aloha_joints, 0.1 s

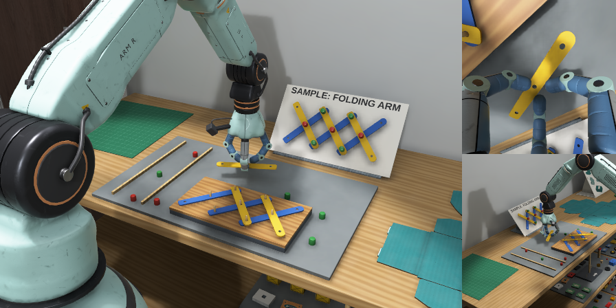R joints 1 46 87 1 41 -24, 553 -6 48, 0 1 -100, 92 38 0, 21, tips 0 -20 133, 14 9 132, -15 9 132. Torso joints 292. Base. Camera -335 -472 618, 76 44 -47, 49 -87 -1
[0.014, 0.797, 1.520, 0.015, 0.707, -0.418, 0.14, 0.000, -0.020, 0.133, 0.014, 0.009, 0.132, -0.015, 0.009, 0.132, 0.292, 0.000, 0.000, 0.000]

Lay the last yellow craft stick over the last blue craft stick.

[0.008, 0.740, 1.620, 0.014, 0.665, -0.699, 0.04, 0.000, -0.016, 0.131, 0.013, 0.007, 0.130, -0.014, 0.007, 0.130, 0.292, 0.000, 0.000, 0.000]
